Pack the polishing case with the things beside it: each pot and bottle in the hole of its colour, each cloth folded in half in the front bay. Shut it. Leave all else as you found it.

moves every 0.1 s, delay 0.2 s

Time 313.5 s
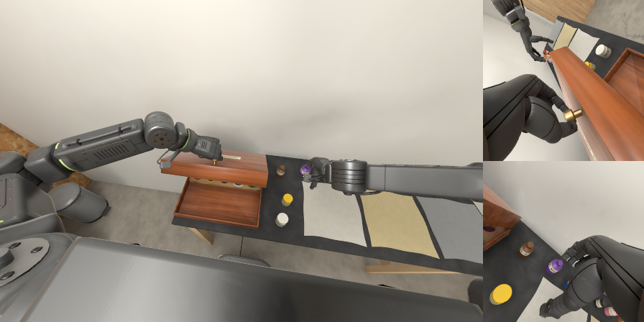C555 R563621319500600500514500599070t513498605i518581605m503581605r490581602l477579590e622544265 L479607330506593537401500516008t513475604i513447605m505463552r491464547l482465543e389566284 E508555

L505482527
L505483527
L505484527
L505486526
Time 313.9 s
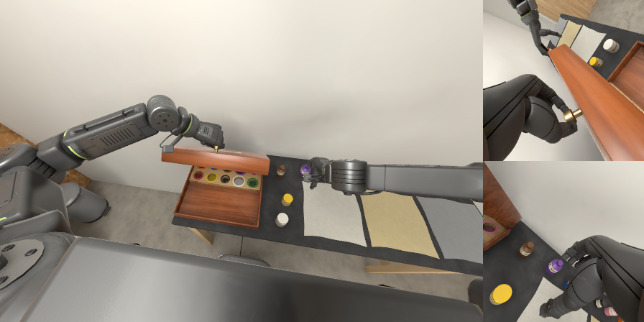C555 R563621319500600500514500599070t513498605i518581605m503581605r490581602l477579590e622544265 L481602339506593537401500516008t513475604i513447605m505463552r491464547l482465543e392566289 E508555

L504488523
L504491518
L502493512
hold
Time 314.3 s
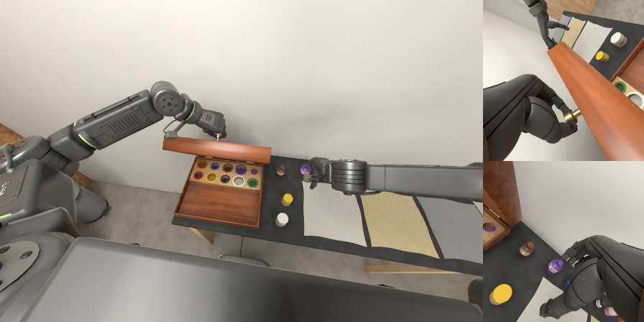C555 R563621319500600500514500599070t513498605i518581605m503581605r490581602l477579590e622544265 L482598347506593537401500516008t513475604i513448605m505463552r491464547l482465543e397566294 E508555

L501497502
hold
hold
hold
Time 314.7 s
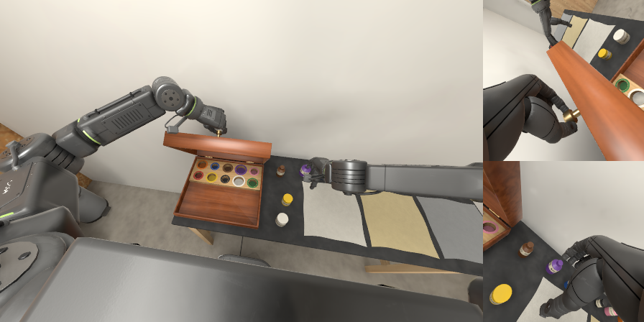C555 R563621319500600500514500599070t513498605i518581605m503581605r490581602l477579590e622544265 L482597350506593537401500516008t513475604i513448605m505463552r491464547l482465543e399566296 E508555

L501497501
L501496504
L502495511
L503493517
L504493521e514497513
L505492523e515496514
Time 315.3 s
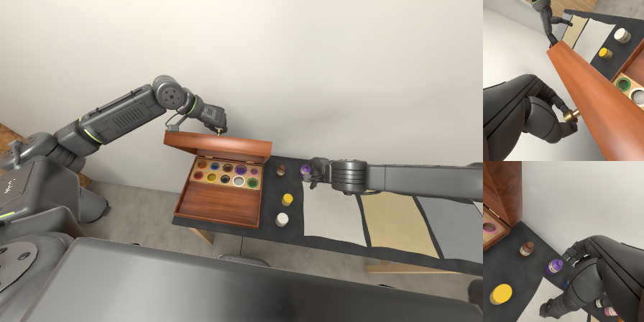C555 R563621319500600500514500599070t513498605i518581605m503581605r490581602l477579590e622544265 L483597352506593537401500516008t513475604i513448605m505463552r491464547l482465543e400566297 E508555

L505493524e516496514
L505494524
L505495525
L505495525
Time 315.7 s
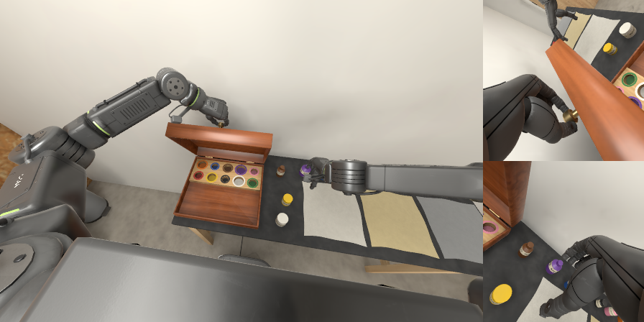C555 R563621319500600500514500599070t513498605i518581605m503581605r490581602l477579590e622544265 L484595359506593537401500516008t513475604i513448605m505463552r491464547l482465543e404565301 E508555

L505496525t502469485i505528486
L505497523
L504498516
hold
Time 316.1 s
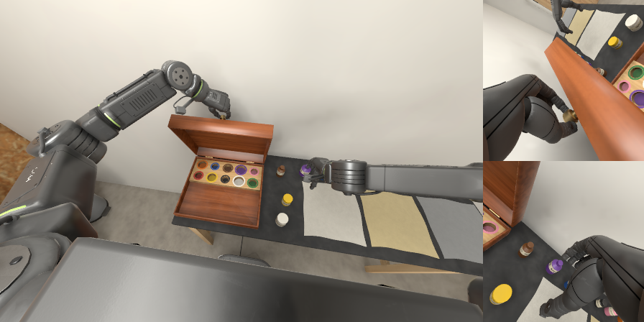C555 R563621319500600500514500599070t513498605i518581605m503581605r490581602l477579590e622544265 L485594367506593537401500516008t513475604i513448605m505463552r491464547l482465543e409565305 E508555

L501498502
hold
hold
hold
